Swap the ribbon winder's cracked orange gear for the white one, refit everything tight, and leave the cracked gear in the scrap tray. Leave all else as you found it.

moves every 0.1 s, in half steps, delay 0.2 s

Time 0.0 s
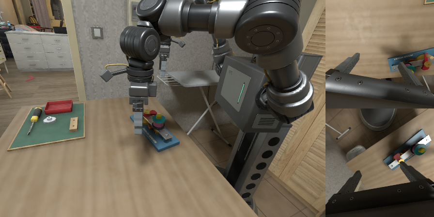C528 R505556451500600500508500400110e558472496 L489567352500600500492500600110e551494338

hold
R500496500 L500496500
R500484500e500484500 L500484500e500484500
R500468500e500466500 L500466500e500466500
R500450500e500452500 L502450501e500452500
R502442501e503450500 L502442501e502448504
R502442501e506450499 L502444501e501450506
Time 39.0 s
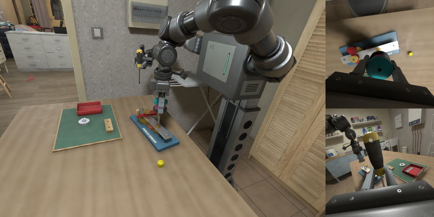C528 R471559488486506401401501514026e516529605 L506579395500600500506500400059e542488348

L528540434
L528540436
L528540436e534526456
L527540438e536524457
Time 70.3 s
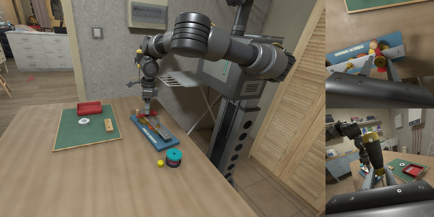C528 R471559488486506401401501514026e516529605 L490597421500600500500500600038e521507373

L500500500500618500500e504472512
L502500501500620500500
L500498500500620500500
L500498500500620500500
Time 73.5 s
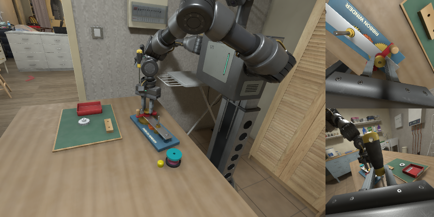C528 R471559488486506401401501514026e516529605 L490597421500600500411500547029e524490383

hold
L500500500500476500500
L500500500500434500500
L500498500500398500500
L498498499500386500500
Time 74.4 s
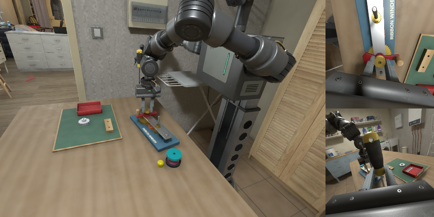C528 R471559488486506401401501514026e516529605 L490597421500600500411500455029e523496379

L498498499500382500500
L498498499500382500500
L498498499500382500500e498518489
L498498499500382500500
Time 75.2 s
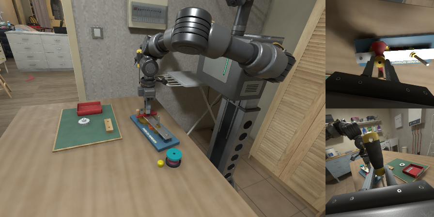C528 R471559488486506401401501514026e516529605 L490597421500600500546500411029e522505374

L500496500500384500500e502494501
L500496500500382500500
L500498500499382502500e500494503
L501500498499382502500e501496498
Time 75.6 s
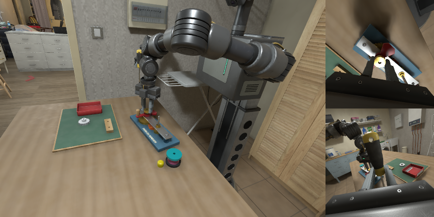C528 R471559488486506401401501514026e516529605 L490596421500600500595500470029e522505374

L501500498500384500500
L500498500500384500500e500494503
L500498500501384498500
L500498500500384500500e500496503
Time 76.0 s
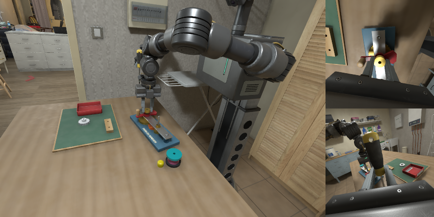C528 R471559488486506401401501514026e516529605 L490596421500600500588500547029e522505374

L500500500500406500500e501492506
L500500500500448500500
L500498500
hold
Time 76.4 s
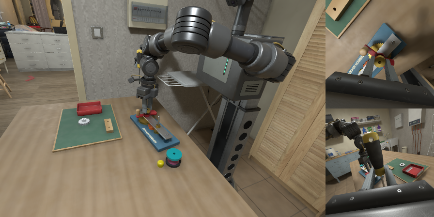C528 R471559488486506401401501514026e516529605 L490596421500600500546500589029e522504374

hold
L501494498
L501486498
L497474490500504500500
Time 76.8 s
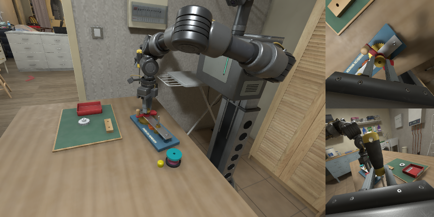C528 R471559488486506401401501514026e516529605 L490596421500600500545500589029e522504374

L491470474500510500500
L477490442500522500500
L467516412500534500500
L458534394500542500500e513510458
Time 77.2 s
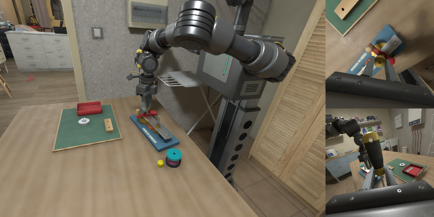C528 R471559488486506401401501514026e516529605 L488591416500600500551500586029e524500371

L456538390499542502500
L456536390499544502500
L457536391499544502500
L456536390499544502500
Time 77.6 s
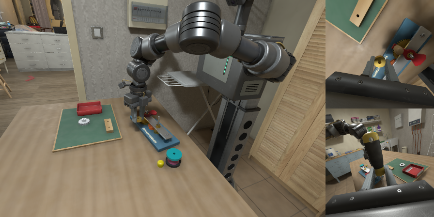C528 R471559488486506401401501514026e515529605 L480599396500600500573500569029e526503363

L456538393499544502500e501536481
L457538391499542502500e497552483
L460536398500540500500e493556493
L466534417500534500500e491556499
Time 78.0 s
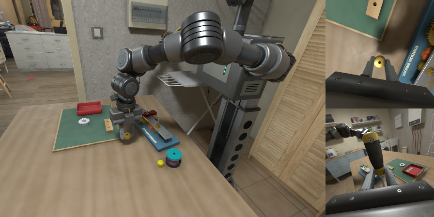C528 R471559488486506401401501514026e516529605 L471606374500600500590500544029e526510359

L476532441499526502500e491546506
L489530470e495538504
L495524489e497528500
L500512500
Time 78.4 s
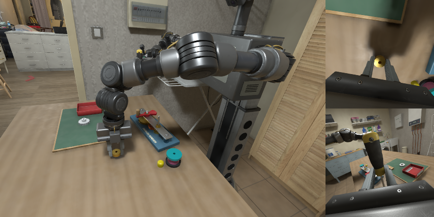C528 R471559488486506401401501514026e516529605 L466613361500600500596500528029e525520360

hold
hold
hold
L500500500500500500515
hold
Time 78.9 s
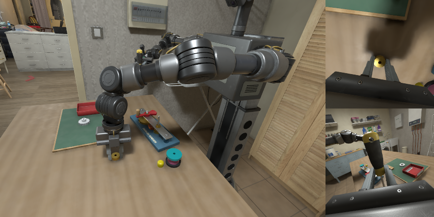C528 R471559488486506401401501514026e516530605 L466614361500600500596501528029e525522359

hold
hold
hold
hold
L504478505500504500500
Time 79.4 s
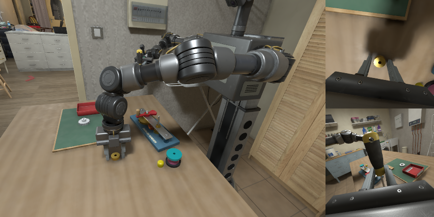C528 R471559488486506401401501514026e516530605 L466614361500600500596501528044e525522360

L507458515500508500500
L517440542500526500500
L529440572500544500503
L538442596500558500500
L543448605501562498505
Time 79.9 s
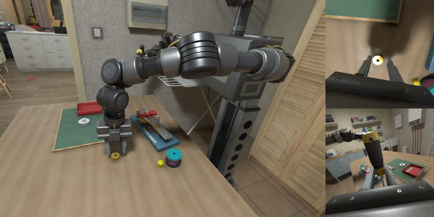C528 R471559488486506401401501514026e516530605 L468606366499600500599501517044e527513358

L544452607500564497500
L542452603501564498500
L542452603500564500500
L544450607501566498500
